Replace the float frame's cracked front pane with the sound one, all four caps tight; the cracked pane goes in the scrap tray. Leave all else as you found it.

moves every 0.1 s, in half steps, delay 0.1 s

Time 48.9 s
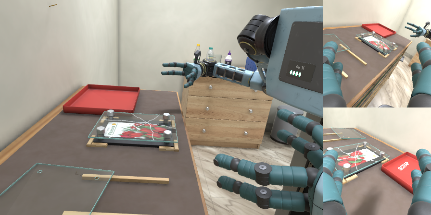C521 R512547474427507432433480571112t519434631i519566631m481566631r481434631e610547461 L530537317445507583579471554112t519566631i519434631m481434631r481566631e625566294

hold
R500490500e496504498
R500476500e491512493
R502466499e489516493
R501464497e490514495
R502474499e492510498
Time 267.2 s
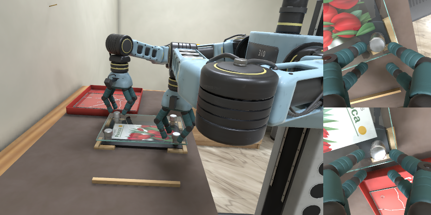C521 R461574437500600500404500527034t519475631i519525631m481525631r481474631e513532492 L508574394500600500592500460030t519523631i519477630m481477631r481523631e519521319

L502508499500498500500
Lt500501500
hold
hold
Rt500512500i500488500m500489500r500512500 Lt500489500i500511500m500511500r500489500
Rt500505499i500493498m500494499r500507498 Lt500496499i500506499m500506499r500494499
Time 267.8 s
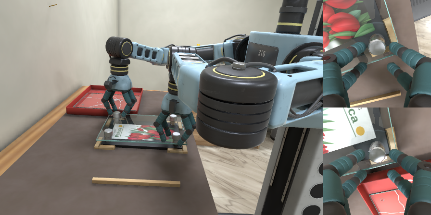C521 R461575438500600500404500527034t519475631i519525631m481525631r481475631e513533493 L508576394500600500592500461033t519525631i519476631m481475631r481525631e519522318

Rt500504500i500495500m500497500r500504500 Lt500497500i500503500m500504500r500497500
Rt500501500m500496500r500505500 Lt500501500m500505500r500496500
Rt500501500r500503501 Lm500504501
Rr500504501 Lt500501500
Rt500503499i500496499r500502499 Lt500498499i500502499m500502499
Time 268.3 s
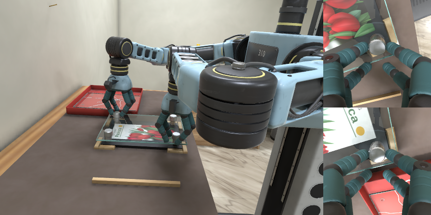C521 R461575438500600500404500527023t519481632i519520632m481517631r481484631e513533493 L508576394500600500592500461024t519520631i519480631m481484631r481516631e519522318

Rt500510497i500486495m500489496r500512495 Lt500491497i500513496m500512495r500489496
Rt500516494i500477490m500481491r500520490 Lt500485495i500522491m500520490r500480491
Rt500518492i500473487m500478488r500522488 Lt500483494i500525489m500522489r500478489
Ri500474488m500485492r500515492 Lm500515492
Rt500518493i500473488m500486493r500514493 Lt500484494i500525489m500514493
hold
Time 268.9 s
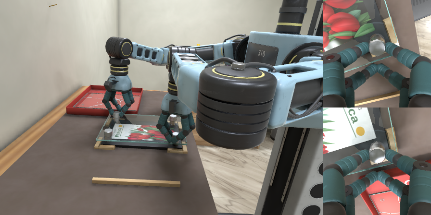C521 R461575438500600500404500527018t518483631i519518631m481506627r481495627e513533493 L508576394500600500592500461018t519517630i519483630m481495627r481506627e519522319

Ri500473487
R501498502 L501498502
R498498501 L499498503
R495498503 L495498503
R493498504 L493498504
R490498506 L490498506
R485498507 L485498507
R482498509t500519492i500475488 L482498509
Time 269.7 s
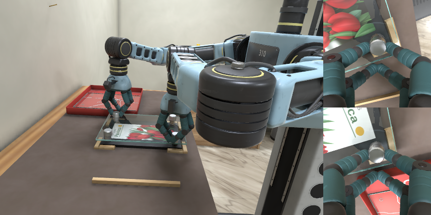C521 R460575438500600500404500527018t518482631i519516631m481506627r481495627e513533492 L508576394500600500592500461018t519518631i519484630m481495627r481506627e519522319

R480498510i500477489 L480498510i500521490
R478498511 L478498511
R478498511i500479490 L478498511i500519491
R484498508 L484498508
R488498507 L488498507501500502500
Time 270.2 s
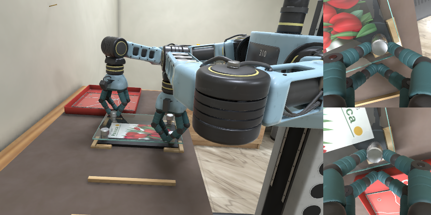C521 R457575439500600500404500527018t518480632i519514630m481506627r481495627e512532491 L504576396501600500592499461018t519520631i519486630m481495627r481506627e518522321

R490498506 L490498506
hold
Rt500511497i500489496m500493497r500507497 Lt500490497i500510496m500507497r500493497
Rt500499500i500499500m500501500r500501500 Lt500501500i500501500m500499500r500499500
Rt500498500i500502500m500502500r500498500 Lt500502500i500498500m500498500r500502500
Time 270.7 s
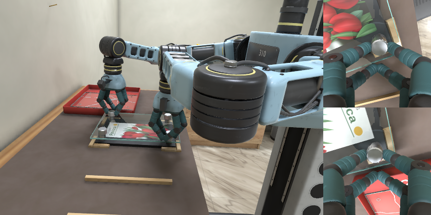C521 R455575440500600500404500527018t518480632i519514631m481506627r481495627e512532490 L503576396500600500592499460018t519520631i519486630m481495627r481506627e517522322

Rt500496500i500504500m500504500r500496500 Lt500504500i500496500m500496500r500504500
Rt500494499i500509499m500510501r500487501 Lt500505500i500492500m500489501r500511501
Ri500508500m500512502r500486502 Lt500505499i500492500m500486502r500513502
Rt500497499m500512503r500486503 Lt500503500m500487503r500512503
Rt500502500m500508502 Lt500498500m500491502r500509502
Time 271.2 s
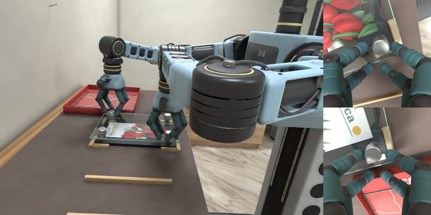C521 R455575440500600500404500527032t518473631i519521631m481515629r481486629e512532490 L502576397500600500592500461032t519527631i519479631m481486629r481515629e517522322

Rt500504500m500505501r500494501
Rm500503501r500497501 Lt500497500i500499501m500497501
Lm500498501
Lr500501500
Ri500501500m500501500r500499500
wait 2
R506498499 L506500499
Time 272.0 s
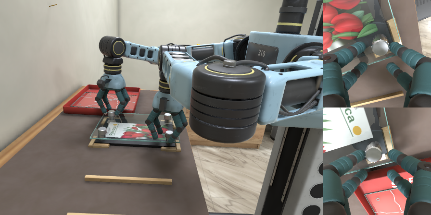C521 R455575440500600500404500527033t518475631i519524631m481524631r481476631e512532490 L502575397500600500592500461033t519525631i519475631m481476631r481524631e517522322

R510498497500496500500 L510500497500496500500
R505500497500476500500 L513500495500474500500
R497500499500450500500 L514500496500446500500
R490498499500420500500 L517500497500412500500
R486498499500398500500e492482486 L519500500500388500500e502498496
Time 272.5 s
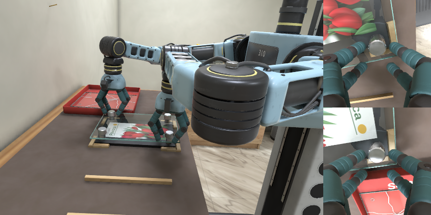C521 R455575440500600500400500509033t518476631i519524631m481524631r481475631e512532490 L504576396500600500598500481033t519525631i519475631m481476631r481524631e518523321

R484498496500386500500e492478484 L521500504500376500500i500500499
R484498493501382502500 L522500505500372500500
R487498489501382502500 L520498509500372500500
R488498488500384500500t500506500i500495500m500494500r500505500 L517498513502374499500t500494500i500506500m500507500r500495500
R490498487500398500500t500503500i500498500m500498500r500502500 L514498515502388499500t500497500i500502500m500503499r500498500
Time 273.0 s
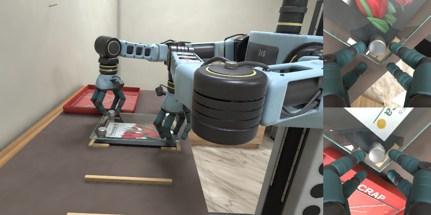C521 R451575439500600500429500429032t518476631i519524631m481524631r481475631e511528487 L508576397500600500573500569033t519525631i519476631m481476631r481524631e518523321

R496498489500418500500t500507498i500490497m500489497r500511497 L510500513500410500500t500493498i500510498m500511497r500490498
R498498492501450502500t500505500i500496500m500495500r500504500 L507500508500444500500t500495500i500504500m500505500r500496500
R502498496500476500500r500504500
R502498499t500498500i500503501m500498501r500502501 L501498502500492500500t500502501i500497501m500502501r500498501
Rt500498500m500497501r500503501 L500500500500502500500m500502501r500497501
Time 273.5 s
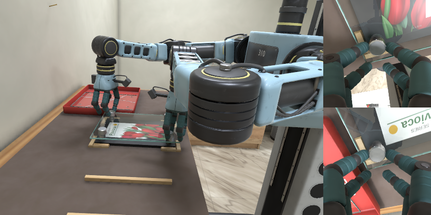C521 R450575437500600500469500405022t518481631i519520631m481517631r481482630e510527484 L510575399500600500530500596022t519519631i519480631m481484631r481517630e517524323

L501500497500520500500m500502500r500496501
Rt500507499i500492498m500494498r500506498 L500500493500540500500t500491498i500511497m500509497r500492497
Rt500513496i500481494m500485493r500514494 L498500492500558500500t500485495i500521492m500517492r500484492
Rt500519493i500473489m500477488r500522489 L497500490500568500500t500481492i500527488m500523487r500479488
L495498491500568500500t500483493m500517490r500484491
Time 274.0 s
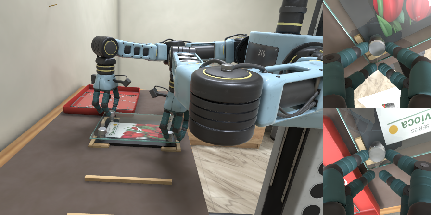C521 R450575437500600500470500405019t518482631i519518630m481507628r481492628e510527484 L509576398500600500552500585019t519517631i519482630m481494628r481507628e517524322

Rt500518493i500475489 L495498491500560500500t500483493i500526489m500515492r500486493
L497498495500540500500
hold
Li500526488
hold
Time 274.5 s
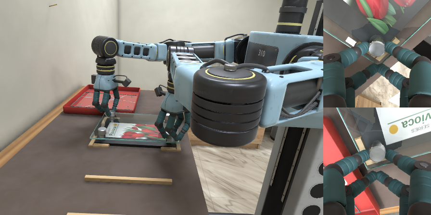C521 R450575437500600500469500405018t518483631i519518630m481505627r481494627e510527484 L508576397500600500577500563018t520517630i519482631m481496627r481507627e518523321

hold
R504498502499520503500t500511496i500484494m500495498r500505498
R506498506500542500500t500508498i500488497m500499500r500501500
R508498509500560500500
R508498509500568500500i500488496
R510500508500566500500t501509497i500486495m500497498r500504498e502498511
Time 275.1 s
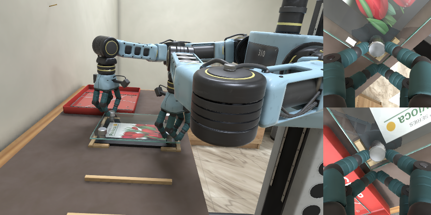C521 R451575438500600500451500413019t518483631i519518631m481506628r481493628e510528485 L508576397500600500577500563018t520517630i519482631m481496627r481507627e518523321

R510500505500560500500t501511496i500484493m500494497r500506497e503502510
R508498502500540500500t501512495i500482492m500492496r500509496e500498504
Rt501510496i500484494m500494497r500506497
Rt501512495i500482493m500492496r500508496
R503498498t501514495i500480492m500490495r500510495
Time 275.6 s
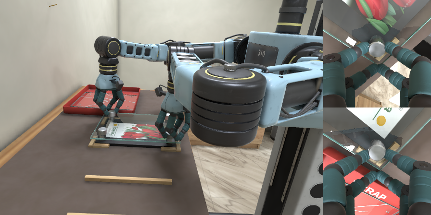C521 R452575439500600500422500438018t518483631i519517631m481505628r481493628e511528487 L508576397500600500577500563018t519517630i519482631m481496627r481507627e518523321

Rt501516493i500478490m500488493r500512493 Li501525488
Rt501517493i500475488m500486492r500515492 L502498499501504502500i501525488
Rm500486492 L499498498501520502500i501525488
Rr500514492 L497498495500536500500i502525488
L496498493500552500500t499486495i502522491m500511495r500489495
L493498492500558500500t499487496i502519492m500508496r500491496
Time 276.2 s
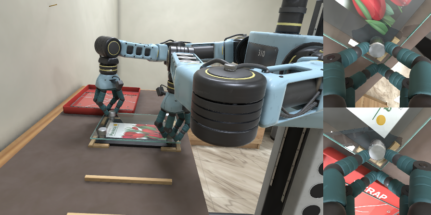C521 R452576439500600500422500438017t518484631i519517630m481505627r481494627e511528488 L508576397500600500583500555018t519517630i519483630m481496627r481507627e518523321

L493498492500560500500t499486495i502522491m500511495r500489495
L493498492500554500500t499484494i502524489m500513493r500487493
R504498495500500500500 L496498493500536500500t499483493i502525488m500514492r500485492
Li502524488
Li502524488
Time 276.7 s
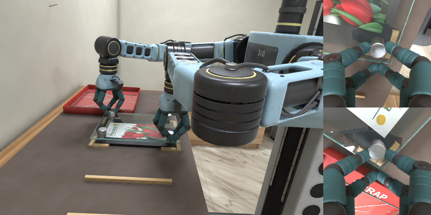C521 R452576440500600500421500438017t518484631i519517630m481505627r481494627e511528488 L506576396500600500598500518017t520517631i519484630m481496628r481507628e518523321

L501498495501502502500i502524488r500486492
Li502524488
Li502524489
R503498498500500500500 L502500496i502524489
Li503524489
Li503524488
R502498496 Li503524488
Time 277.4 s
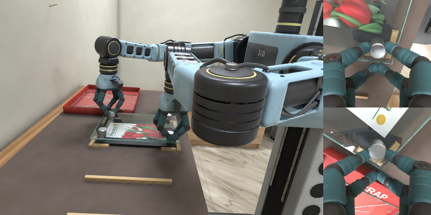C521 R452576440500600500421500439016t519484630i519517630m481505627r481494627e511528488 L506576397500600500599500516017t519517631i519484630m481496628r481506627e518523321

Rt500513495i500479491m500488494r500512494 Lt499485494i502521491m500512493r500488494
Rt500506498i500491497m500495498r500505498 Lt500494498i501509497m500505498r500495498
R503496493t500499500i500501500m500501500r500499500 L503498493t500501500i500499500m500499500r500501500
Rt500497500i500503500m500503500r500496500 Lt500503500i500497500m500496500r500504500
R504498495t500496500i500505500m500505500r500495500 Lt500505500i500496500m500495500r500505500
Rt500491500i500510500m500515502r500486502 Lt500509500i500491500m500484502r500513502
Rt500491500i500508500m500516503r500486503 Lt499509500i500491500m500484502r500514502
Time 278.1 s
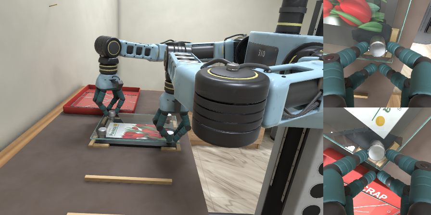C521 R452575439500600500421500438025t518480631i519521631m481509628r481490628e511528487 L506576396500600500599500516025t519521631i519480631m481491628r481511628e518523320

Rt500494500i500504500m500514503r500488503 Lt499504500i500495500m500486502r500512502
Rt500499500m500509502r500492502 Lm500492501r500508501
Lt500498500m500495501r500505501
Lr500503501
Rr500498500
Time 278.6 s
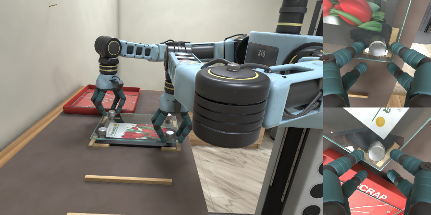C521 R452575439500600500421500438037t518474631i519527631m481525631r481475631e511528487 L506576396500600500599500516037t518526631i519473631m481475631r481525630e518523320

R503496501m500501500 L502498499
R503482501 L500484500
R505464501 L498466501500496500500
R521458511 L483458503500474500500
R541464522 L465462507500448500500
R563478535 L445476510500420500500
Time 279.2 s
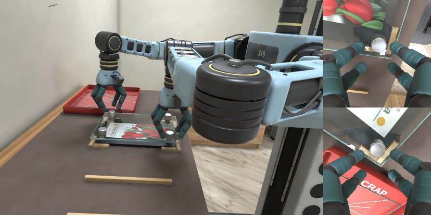C521 R453571439500600500421500438036t518474631i519526631m481526631r481474631e511527489 L505571396500600501598500520036t519526631i519473631m481475631r481526631e518521321

R576490541500502500500 L433488512500402500500
R585496540 L427496514500392500500
R587500536501502497500 L424500513500390500500
R587500525501502497500 L424500513498390501500
R587502513e531508547 L421500512498390501500
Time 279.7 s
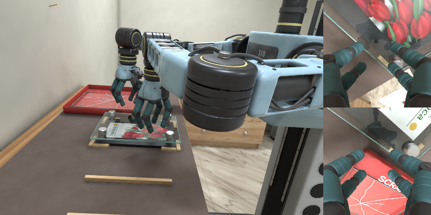C521 R468568447498600500421499439036t518474631i519526631m481526631r481474631e517529505 L490568398501600500560499580036t519526631i519473631m481474631r481526631e515520326

R586502500501502497500e524502537 L422500514499388503500
R586502488501504497500 L424500513499388503500
R586500476e511492519 L424500513499390503500
R585500467e504490507 L423500511499392503500
R579500464499502498500e499488503 L430500512499400503500
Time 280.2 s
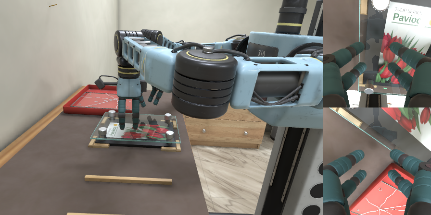C521 R487568447499600500419499441036t518474631i519526631m481526631r481474631e523530513 L473568401501600500479500598036t519526631i519473631m481474631r481526631e512520336

R571500462e494496494 L438500509499410503500
R556500469e492504486 L453500507499428503500
R541500475e493506488 L465500504499448503500
R526500485 L480500502499470503500
hold
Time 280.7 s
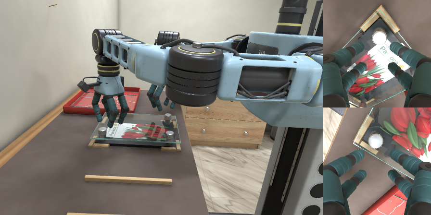C521 R501568441499600500419499442036t518474631i519526631m481526631r481474631e522529512 L459569403501600500424501565036t519526631i519473631m481474631r481526631e510519346

L500498500501496502500
hold
hold
hold
L502500499
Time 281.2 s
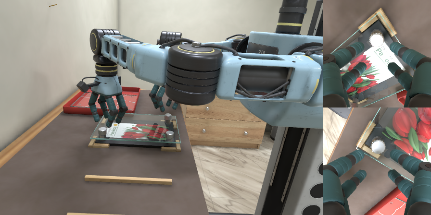C521 R503568440500600500419499442036t518474631i519526631m481526631r481474631e522529512 L458569404500600500420500560036t519526631i519473631m481474631r481526631e510519347

R501504497t500502500i500498500m500497500r500503500 L502506499t500498500i500502500m500502500r500497500
R501518495502502499500t500507499i500490498m500489498r500511498 L502518496t500493499i500510498m500510498r500490498
R500532493t500502499i500496499m500496499r500504499 L502530496500502500500t500498500i500504500m500503500r500496500
R501536495t500499500i500501500m500502500r500498500 L502536496t500501500i500499500m500498500r500502500
R503530498i500504501r500495501 L502530499i500496501m500495501r500505501
R502518499 L502518499
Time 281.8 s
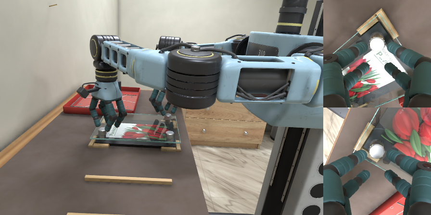C521 R502573439500600501418501442028t518477630i519522630m481521630r481479630e522531511 L458573403500600500421500561028t519523631i519478630m481479630r481521630e510521346

Rt500509501i500492501m500491501r500509501 Lt500490500i500509500m500509500r500491500
Rt500502499i500496499m500495499r500505499 Lt500497499i500505499m500505499r500495499
Rt500502500i500498500m500498500r500502500 Lt500491498i500514496m500514496r500485496
Rt500501500i500495500m500495500r500506500 Lt500486495i500522491m500522491r500478491
Rt500499500i500496500m500496500r500504500 Lt500484494i500525489m500523490r500476489
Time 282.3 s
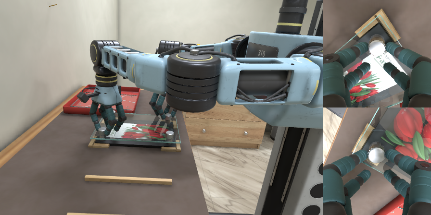C521 R502575439500600500418500442025t518479631i519520630m481519631r481481631e522532511 L458576403500600500421500561022t519519630i519481630m481482630r481517630e510522346

Rt500499500i500496500r500505500 Lt500484494r500483492
Rt500503499i500496498m500496498r500504498 Li500525489m500512495
Rt500511497i500486495m500488495r500513495
Rt500517494i500478490m500479490r500521490
Rt500517494i500475489m500479490r500521490
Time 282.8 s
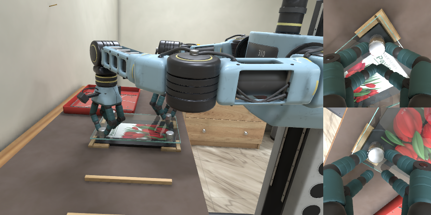C521 R502575439500600500418500442021t518480631i519517631m481513629r481488630e522532511 L458576403500600500421500561018t518517630i519482630m481494626r481506626e510522346

Rt500517494i500475488
Ri500475488
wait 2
L503496498501506502500
L505496497501524502500
L508498493498542501500
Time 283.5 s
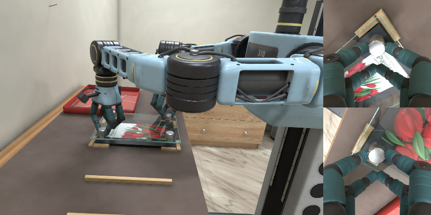C521 R502576439500600500418500442018t518482630i519517630m481506627r481495627e522532511 L458576403500600500422500563018t519517630i519482630m481495627r481506626e510522346

L509498492498556501500
L508496490500562500500
L508496490500560500500
L507496491500550500500
L506496494501532502500
